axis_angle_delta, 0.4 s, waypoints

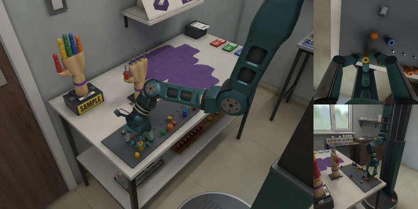R 366 183 47, 0 0 -100, -14 -99 0, 16, tips 0 -16 152, 14 8 152, -14 8 151. Base. Camera -147 542 790, 57 -49 -66, -66 -75 -1

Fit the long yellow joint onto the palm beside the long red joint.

position: 1.0 -0.3 1.7; rotation: -0.01 0.01 -1.00 0.5; gripper: 0.0; thumb: 0.0 1.0 -0.6; index: -1.4 -0.9 -0.9; middle: 1.5 -0.9 -0.9
base: 0.0 0.0 0.0
